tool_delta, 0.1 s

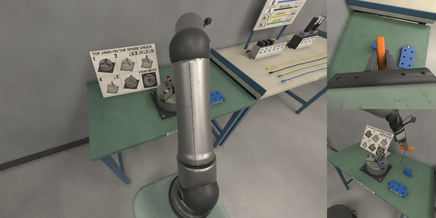R 229 391 760, 49 76 42, 64 0 -76, 19. Camera 1487, 0 77 64, 100 0 0

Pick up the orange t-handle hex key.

R466519447501499498482
